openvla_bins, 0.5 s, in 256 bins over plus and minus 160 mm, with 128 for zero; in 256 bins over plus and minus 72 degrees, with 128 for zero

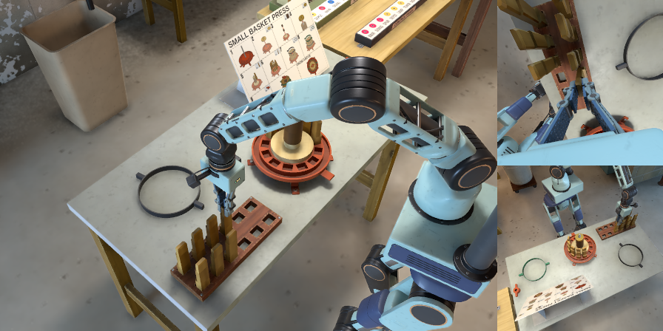R -61 110 1270, 1 65 76, -75 -50 43, 11. Base. Camera 1176, -1 -65 -76

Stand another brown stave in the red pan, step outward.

128 116 114 128 128 128 1 128 128 128
